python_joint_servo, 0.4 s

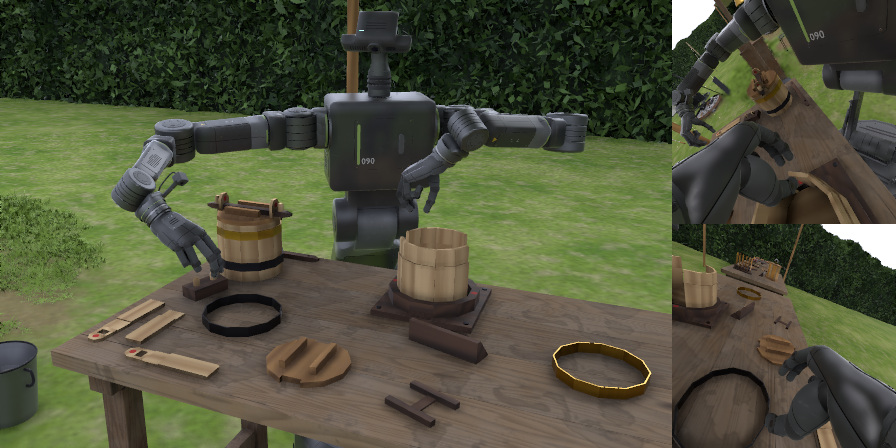R joints 89 78 -96 71 143 -65 -58, 465 -458 143, -5 35 -94, 76 63 19, 54, tips 15 12 124, 23 81 125, 6 81 125, -10 41 66, -21 40 60. L joints 97 35 -85 107 127 -73 -50, 335 29 222, -8 2 -100, 49 87 -2, 21, tips 14 -28 125, 24 -65 125, 7 -65 125, -10 -40 66, -21 -39 59. Torso joints 282. Base. Camera 1729 -345 638, -94 12 -31, 13 99 0
right.servo_j([1.548, 1.354, -1.667, 1.235, 2.490, -1.128, -1.021])
right.gripper.move(0.054)
right.move_thumb(0.015, 0.012, 0.124)
right.move_index(0.023, 0.081, 0.125)
right.move_middle(0.006, 0.081, 0.125)
right.move_ring(-0.010, 0.041, 0.066)
right.move_little(-0.021, 0.040, 0.060)
left.servo_j([1.685, 0.615, -1.490, 1.859, 2.211, -1.269, -0.865])
left.gripper.move(0.021)
left.move_thumb(0.014, -0.028, 0.125)
left.move_index(0.024, -0.065, 0.125)
left.move_middle(0.007, -0.065, 0.125)
left.move_ring(-0.010, -0.040, 0.066)
left.move_little(-0.021, -0.039, 0.059)
torso.move(0.282)
base.move(0.000, 0.000, 0.000)

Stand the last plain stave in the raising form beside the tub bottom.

right.servo_j([1.549, 1.352, -1.668, 1.235, 2.489, -1.129, -1.020])
right.move_middle(0.006, 0.081, 0.126)
right.move_little(-0.022, 0.040, 0.059)
left.servo_j([1.684, 0.617, -1.489, 1.860, 2.210, -1.269, -0.865])
left.move_thumb(0.015, -0.029, 0.125)
left.move_index(0.024, -0.064, 0.125)
left.move_middle(0.007, -0.064, 0.125)
base.move(-0.003, -0.004, -0.020)
